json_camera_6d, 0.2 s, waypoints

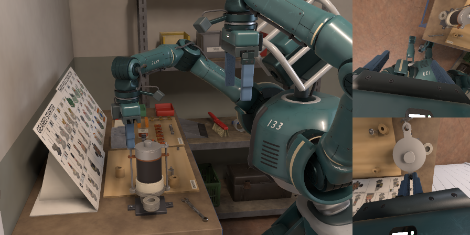R -128 69 1116, 2 95 32, 27 30 -92, 9. L 129 -64 848, 1 95 32, -14 -32 94, 110. Base. Camera 625, -1 -95 -32
{"right": {"position": [-0.128, 0.069, 1.116], "rotation": [0.963, -0.102, 0.251, 0.270, 0.300, -0.915], "gripper": 0.009}, "left": {"position": [0.129, -0.064, 0.848], "rotation": [-0.990, 0.053, -0.128, -0.139, -0.315, 0.939], "gripper": 0.110}, "base": [0.000, 0.000, 0.000]}

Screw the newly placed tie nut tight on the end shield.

{"right": {"position": [-0.128, 0.070, 1.116], "rotation": [0.982, 0.043, -0.184, -0.188, 0.314, -0.931], "gripper": 0.006}, "left": {"position": [0.129, -0.065, 0.848], "rotation": [-0.990, 0.053, -0.128, -0.139, -0.315, 0.939], "gripper": 0.110}, "base": [0.000, 0.000, 0.000]}
